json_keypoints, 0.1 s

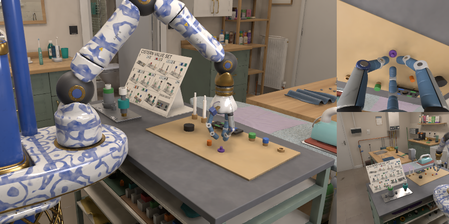R 494 -197 69, 1 0 -100, 9 100 0, 20, tips 0 -18 147, 16 9 147, -15 9 146. Base. Camera -250 -947 503, 54 78 -32, 82 -57 0
{"arm": {"points": [492.3, -197.8, 189.5, 491.9, -217.3, 69.4, 495.6, -177.6, 69.5], "thumb": [0.0, -18.2, 146.6], "index": [15.5, 8.9, 146.8], "middle": [-15.3, 8.8, 146.3]}, "base": [0.0, 0.0, 0.000]}

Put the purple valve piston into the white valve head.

{"arm": {"points": [491.6, -195.9, 180.2, 491.8, -216.1, 60.2, 495.5, -176.0, 60.2], "thumb": [0.0, -18.4, 146.7], "index": [15.9, 8.9, 146.1], "middle": [-15.3, 9.2, 146.3]}, "base": [0.0, 0.1, 0.000]}
